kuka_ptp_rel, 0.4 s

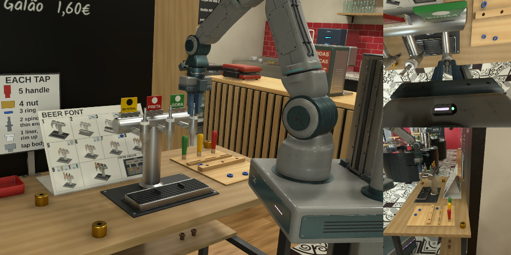R joints 54 19 -3 111 2 50 2, 310 -373 302, 0 1 -100, -86 -50 0, 20. Torso joints 564. Base. Camera 531 971 581, -15 -96 -24, -99 14 6

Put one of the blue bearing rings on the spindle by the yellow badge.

PTP_REL {A1 0.46, A2 -4.63, A3 -0.89, A4 -5.09, A5 -0.21, A6 9.74, A7 -1.05}
